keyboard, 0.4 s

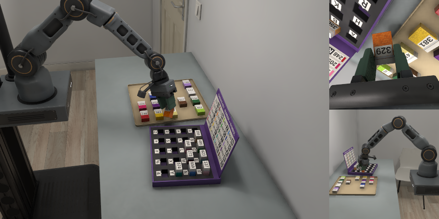R 24 706 1002, 29 93 -22, -72 36 59, 33. Base. Camera 804, 1 59 81, 100 -2 0

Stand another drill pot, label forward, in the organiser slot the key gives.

> a1 r3 s90 i11 e10 l8 x4
